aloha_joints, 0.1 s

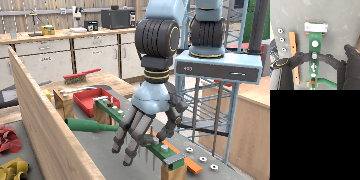R joints -1 32 -5 110 4 38 28, 678 -35 130, 0 0 -100, 82 -57 0, 13, tips 0 -21 158, 30 101 173, 0 16 160, -30 101 173. Torso joints 523. Camera 1210 144 495, -85 -38 -36, -40 92 -1
[-0.011, 0.558, -0.083, 1.923, 0.069, 0.658, 0.492, 0.09, 0.000, -0.021, 0.158, 0.030, 0.101, 0.173, 0.000, 0.016, 0.160, -0.030, 0.101, 0.173, 0.523]

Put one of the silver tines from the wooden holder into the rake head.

[-0.011, 0.557, -0.083, 1.925, 0.069, 0.656, 0.492, 0.00, 0.000, -0.019, 0.157, 0.030, 0.103, 0.172, 0.000, 0.012, 0.158, -0.030, 0.103, 0.172, 0.523]
